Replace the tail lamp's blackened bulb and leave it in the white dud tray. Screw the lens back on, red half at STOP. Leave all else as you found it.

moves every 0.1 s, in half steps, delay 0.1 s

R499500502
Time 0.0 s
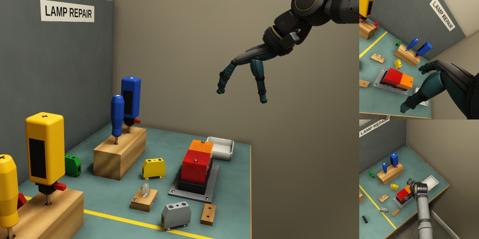C519 R540535409500600500419500558080t513490603i520589604m505590605e613493336

hold
Ri501500500
Rm501500500
Ri502500500m502500500
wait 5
B502497503
B507488512
B513476524
B520465536
B526456546
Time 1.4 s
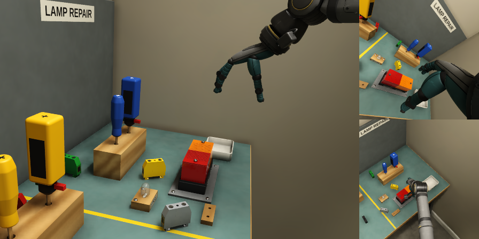C519 R538535410500600500417500555080t513490603i520589604m505590605e614493341

B531449554
B534444558
R500500503 B535443559
B534445557
B531450553
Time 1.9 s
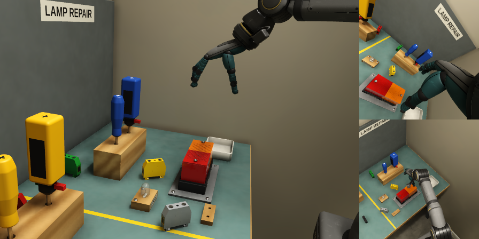C519 R525535424500600500408500539080t513490603i520589604m505590605e613493369

B526457546
B520466536
B514476525
B507488512
hold
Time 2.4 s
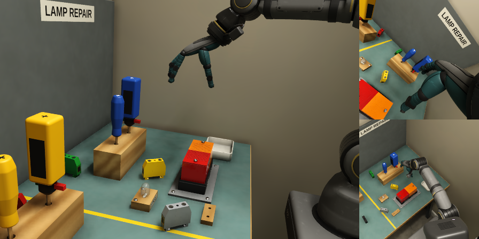C519 R513535432500600500403500525080t513490603i520589604m505590605e608493391

hold
hold
hold
R486498514485500503500t500501500i500496501m500498500
R472496524469500506500t500504501i500493501m500495500
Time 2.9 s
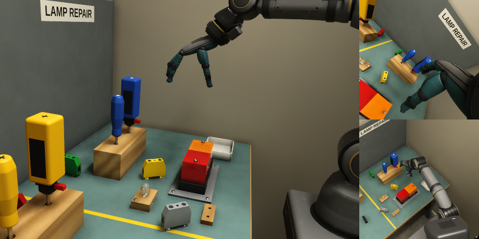C519 R513535432500600500403500524080t513490603i520589604m505590605e607493391

R462496533460498508500t500505501i500493501
R459496534457498511500t500507501m500495500
R459496534457498511500t500504501i501500500m500499500
R459498534457500511500t500512502i500495501m500495501
R456498534455500510500t500501500i500499500m500498500
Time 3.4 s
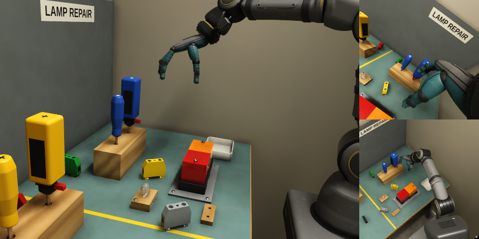C519 R506534437494596474403500523073t513497605i520581606m505584605e596494399

R456498534455500510500t500509501i499496501m500495500
R449496533455500510500t501520499i499491500m500489499
R439496533457500511500t500496499i500502499m500500499
R419494532458500510500m500503500
R404498532461500509500m500506500
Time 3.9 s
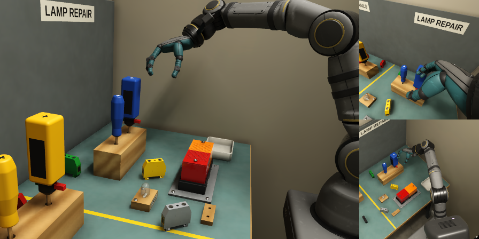C519 R495533443487582444403501523050t513512606i519574606m505575605e582500411

R403520526471500507500
R418550521482500506500
R447582511492500504500
R475602505
R494614501
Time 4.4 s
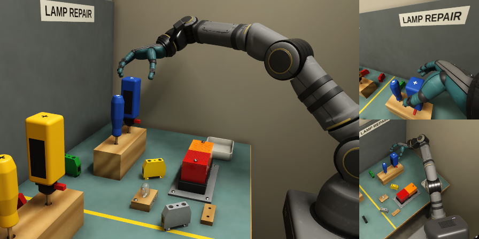C519 R477539448484568429402500522070t513498605i520581605m505581605e567516424

R500616500
R501606498
R500592500
R494566501
R489544504
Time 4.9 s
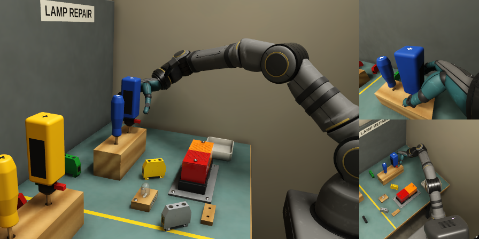C519 R476562448484568428402500522070t513498605i520581605m505581605e566518426

R483522504
R481508505
R479500503
R480498502
R486500501t500503500
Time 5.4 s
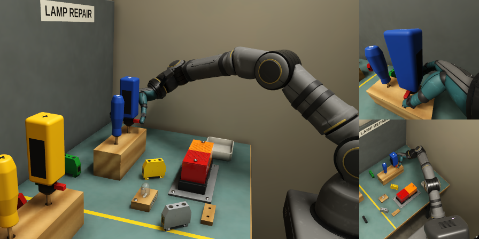C519 R473568449484568429402500522073t513495604i520581605m505581605e563523427

R494498501t500505501
R515496497
R531486494
R531456494
R518424497501500498500
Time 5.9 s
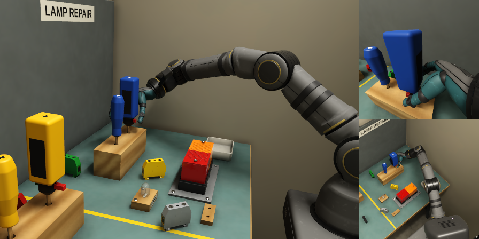C519 R473568449484568429403500522070t513498605i520581605m505581605e564522427

R507410498511500496500t500499500
R501418496522500495500
R499442494535500492500
R498466493540500492500
R498484493545500490500
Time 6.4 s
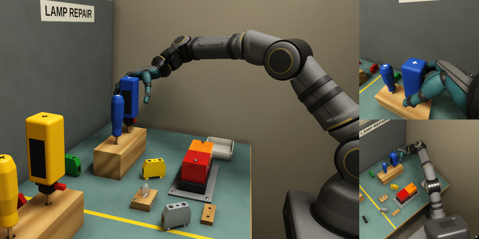C519 R476552448485576437403500522070t513498605i520581605m505581605e567515422

R499492492547500490500
R499494492547500490500
R499498492547500490500
R499500492545500490500
R499500492545500490500
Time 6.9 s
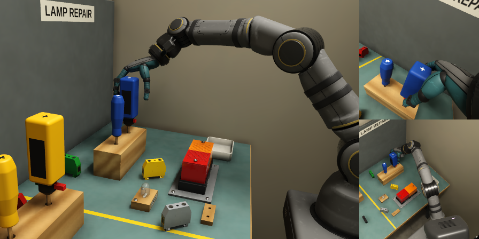C519 R476550447492594466403500523070t513497605i520581605m505581605e568509413

R498500493546500491500
R496500492545498490500
R498500493532500493500
hold
hold
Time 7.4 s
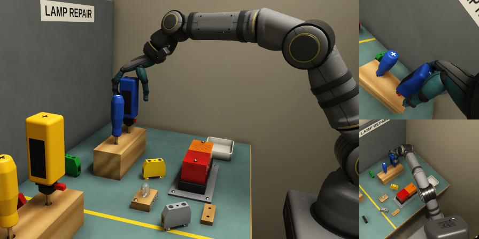C519 R475551447500600498402500522070t513497605i520581605m505581605e569505405

hold
hold
R497500500t500504500i500494500m500495500
R496500499500498500500
Rt500504500i500494500m500495500
R498500499t500504500i500494500m500495500
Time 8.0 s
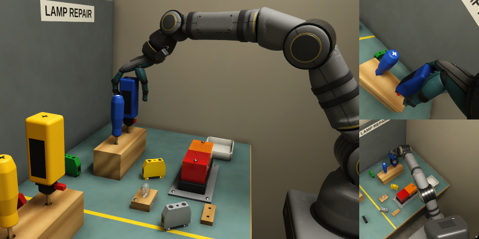C519 R475551447500600500403500522063t513500605i520576605m505577605e569505404

Rt500504500i500494500m500495500
Rt500504500i500494500m500495500
Rt500504500i500495500m500495500
Rt500504500i500495500m500495500
Rt500504500i500495500m500495500
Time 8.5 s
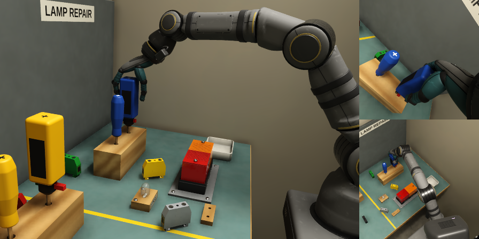C519 R475551446500600500402500522050t513506605i520568605m505570605e569506404

Rt500504500i500495500m500495500
Rt500504500i500495500m500495500
Rt500504500i500501500m500495500
Rt500500499m500495500
Rt500502500i500498500m500499500
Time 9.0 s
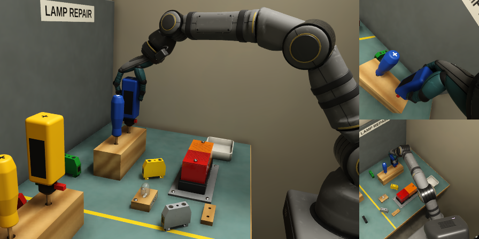C519 R475551446500600500402500522040t513510605i520563605m505563605e569506404

Rt500507499i500495499m500498499
Rt500513498i499493499m500496498
Rt500513498m500495498
Rt501513498i499493499m500494498
Rt501512499m500493499
R500496500
R500482500
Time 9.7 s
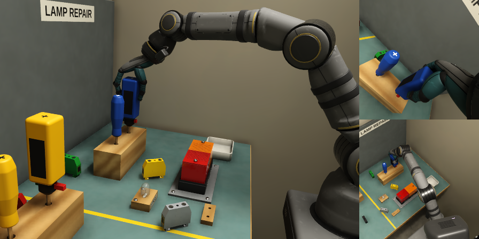C519 R475551446500600500402500522037t513512604i520562605m505562605e569506404

R500462500
R502430501
R502402501
R503388500
R508388494
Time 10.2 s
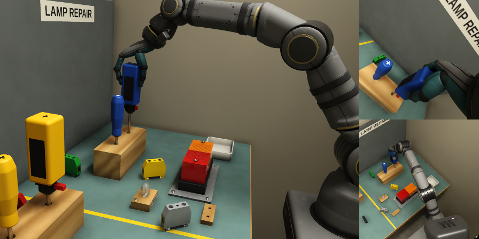C519 R475539446500600500402500522037t513512605i520562605m505562605e568506405

R531412471
R556442445
R579470423
R591488415498502499500
R593498413
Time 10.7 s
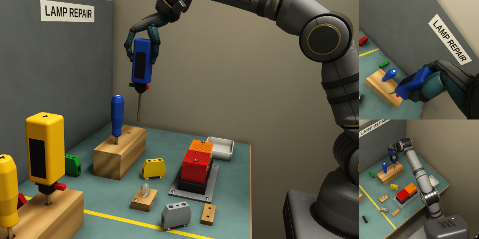C519 R484524437500600500402500522037t513512605i520562605m505562605e575501401

R593500413
R591498412
R591498412
R590498413
R583498421e599504509
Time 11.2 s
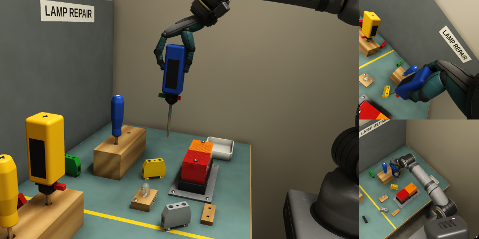C519 R504525417500600500403500523037t513512605i520562605m505562605e602493394

R564502439
R542506462
R520508483
R505506494
R500504500
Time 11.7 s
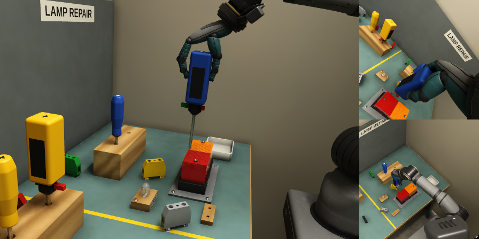C519 R515526406500600500403500523037t513512605i520562605m505562605e618494395

hold
hold
hold
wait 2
R507504501
R514510499t500513498i500494499m500494498
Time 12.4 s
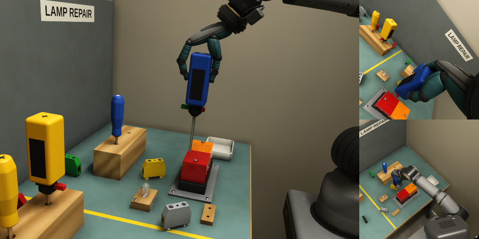C519 R515527406500600499403501523037t513512605i520562605m505562605e618494395

R518516500
R518516500
R512516502
R506514502
R502514501
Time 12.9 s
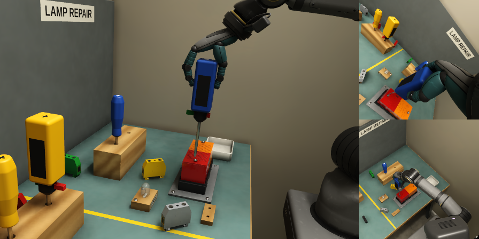C519 R519530406500600499403500523037t513512605i520562605m505562605e622495396

R500512503
R499508502
hold
hold
R497504500501500498500t501516498i499493499m499492498
R497508497503500497500t501524495i499489498m499489496
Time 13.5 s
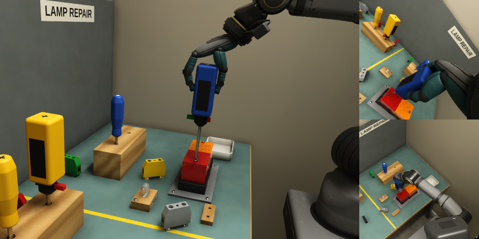C519 R519532406500600499403500523037t513512604i520562605m505562605e622495396

R495510496t502525495i499488498m499488496
R494512495503500497500t502526494i499487497m500487496
R494514498
hold
R499514502
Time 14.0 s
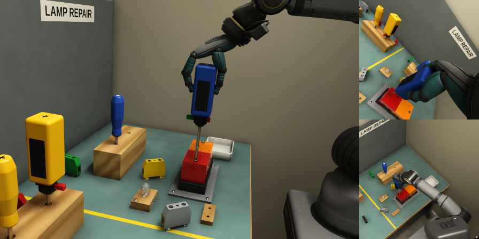C519 R518533405501600501403501523036t513512604i520561605m505561605e621494395

hold
hold
hold
hold
hold
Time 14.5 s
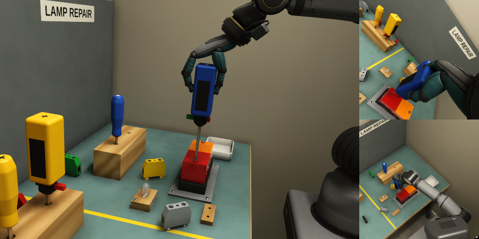C519 R518533405501600501403501523036t513512604i521561605m505561605e621494395

hold
hold
hold
hold
hold
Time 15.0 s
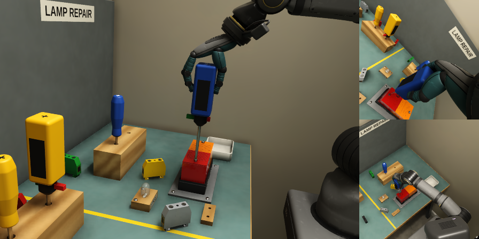C519 R518532405501600501403501523036t513512604i521561605m505561605e621494395

hold
hold
hold
R499516502
hold
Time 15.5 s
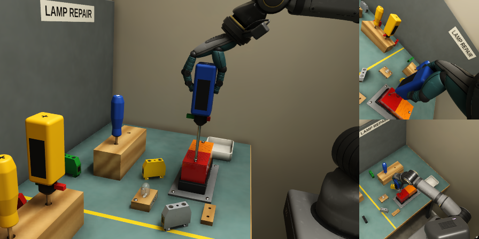C519 R518532405501600501403501523036t513512604i521561605m505561605e621494395

hold
R497516503
hold
hold
R499516502
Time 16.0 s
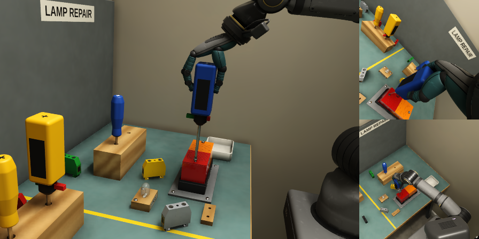C519 R518532405501600501403501523036t513512604i521561605m505561605e621494395

hold
hold
hold
hold
hold
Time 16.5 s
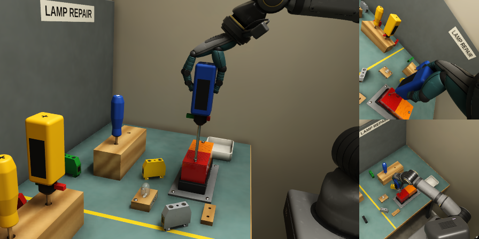C519 R518532405501600501403501523036t513512604i521561605m505561605e621494395

hold
hold
hold
hold
R499510502
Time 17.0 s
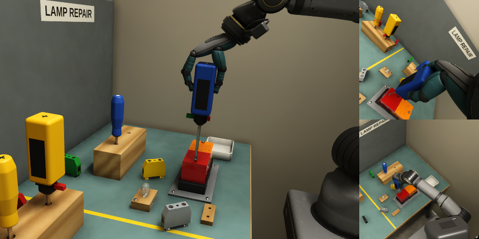C519 R518532405501600501403501523036t513512604i521561605m505561605e621494395

R499506502t502523495i498489498m500490497
R499500502t501521496i498490498m500491498
R499494502t501519497i499491498m500492498
R499484502t501517497
R499474507i499492499
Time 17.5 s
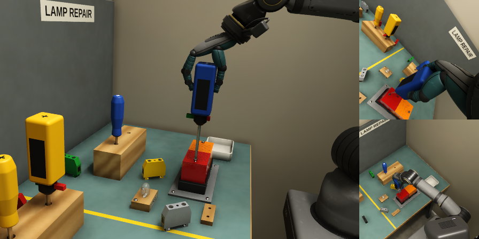C519 R518532405502600501403502523036t513512604i520561605m506562605e621495395

R506470536t501516498m499492498
R515474570m499493498
R521480597t501515498
R524484608
R524488608
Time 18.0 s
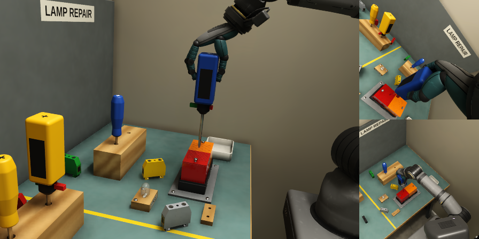C519 R520527414502600501403502523037t513512605i520561606m505562605e621495396

R521492600
R516498575t501514498
R507504548
R503508521i500492498
R501508508
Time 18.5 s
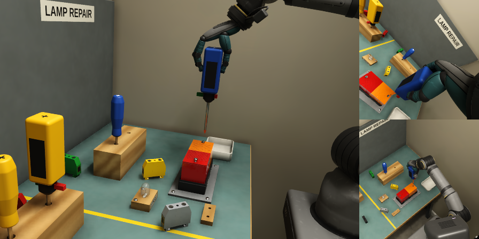C519 R525526433502600501403502522037t513512605i520561606m505562605e620494397

hold
hold
hold
R497506497
R495514496
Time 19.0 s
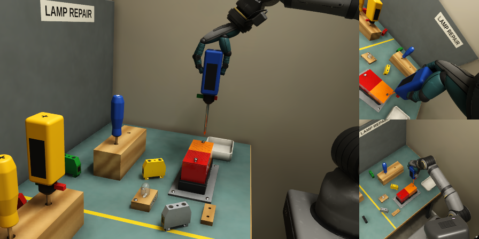C519 R525527434502600501403502523037t513512605i521561605m505562605e620494397

R495520496
R496518499
R497514500
R499512502
R500512500
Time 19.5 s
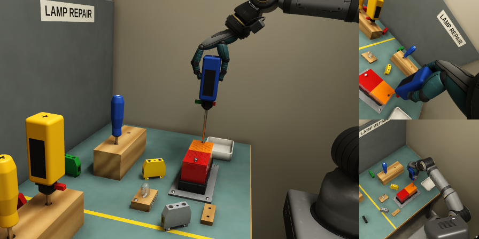C519 R524531433502600501403502523037t513512605i521561605m505562605e620494397

R500510500
R500506500
hold
hold
R499506502t500517497i498492498m500492498
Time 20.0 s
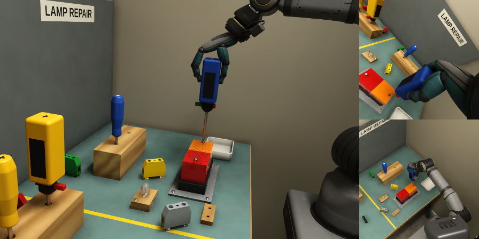C519 R525532433502600501403502523037t513511605i521561605m505561605e620494397

R499510504499500502500t501525494i498488497m500488496
R499512504t501527494i498487497
R499514504
R500514503
R499516502498500499500
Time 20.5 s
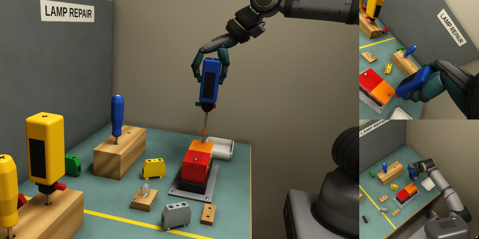C519 R525533434501600501403501523036t512512604i520561605m505561605e621494397

hold
R497516503
hold
hold
hold
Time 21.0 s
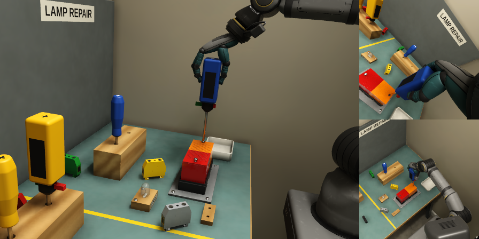C519 R525533434501600500403501523036t512512604i520561605m505561605e621494397

hold
hold
hold
hold
hold
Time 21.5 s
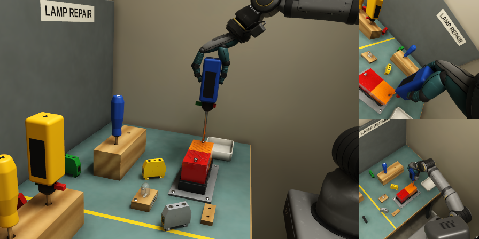C519 R525533434501600500403501523036t512512604i520561605m505561605e620494397

hold
hold
hold
R497518500
hold
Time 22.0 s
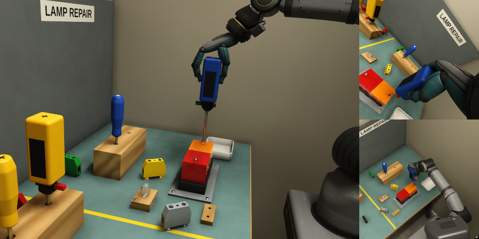C519 R525532434501600500403501523036t512512604i520561605m505561605e620494397

R499518502
R499518502
hold
hold
hold
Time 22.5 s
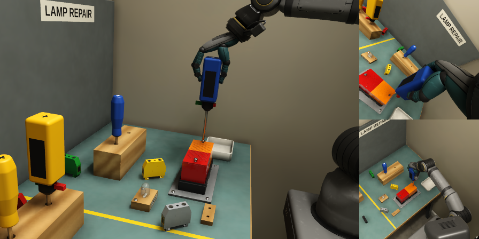C519 R525532434501600500403501523036t512512604i520561605m505561604e620494397

hold
hold
hold
R497518503
hold
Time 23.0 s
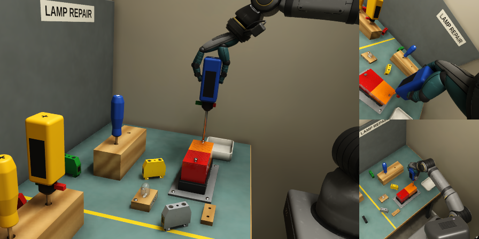C519 R525532434501600500403501523036t512512604i520561605m505561604e621494397

hold
hold
hold
hold
R499512502t502523495i499489497m499490497
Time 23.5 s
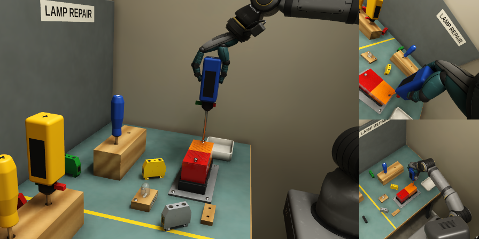C519 R525532434501600500403501523036t512512604i520561605m505561604e620494397

R499506502t502521496i499490498m500491498
R499500502t502519496i499491498m500492498
R497494500t501518497m500493498
R497484500t501517497i499492498
R490472502t501516498i499492499
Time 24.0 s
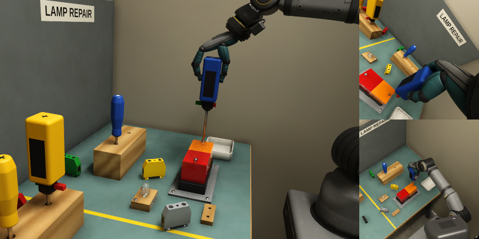C519 R525532434502600500403502523036t513512604i520561605m505561605e620495397

R457472511m500493498
R415482521500502500500t501515498i499492499
R382494530
R370498532
R368498534500502503500i500493498
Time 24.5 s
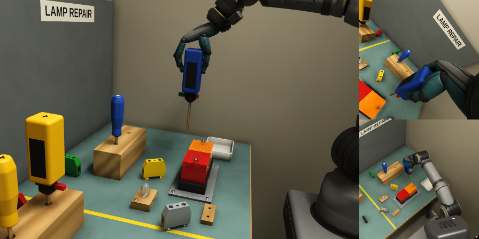C519 R511528437502600500403502524037t513511605i520561606m506561605e607493397

R368500534
R367502532500502503500
R370504532i499493499
R389506528
R417510522500502503500
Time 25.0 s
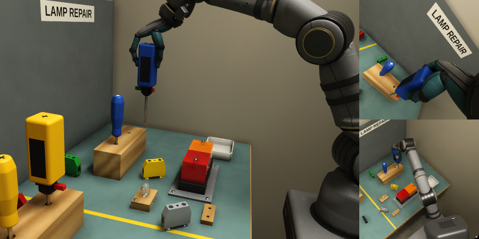C519 R482528444502600500403502525037t513511605i520561605m506561605e573502399

R454512514
R481512507
R495506503500500500500
hold
R500498500500500500500
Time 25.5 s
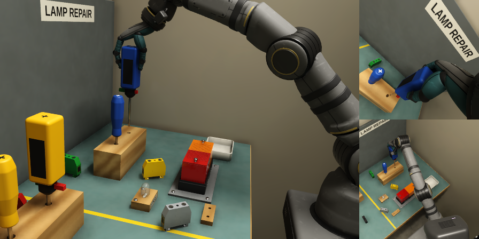C519 R474531447501600500403501525037t513511605i520561606m506561605e562511405

hold
hold
hold
R503508500499500502500
R504520501497500500500
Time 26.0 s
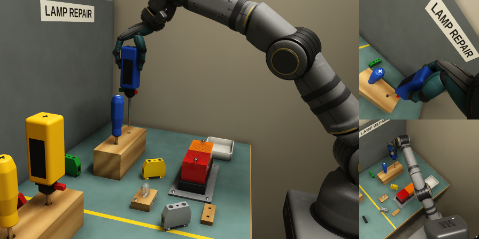C519 R474531447501600500403501526037t513511605i520561606m506561605e562511405

R506528499
R503528500
R503526500
R500526500
R502526501
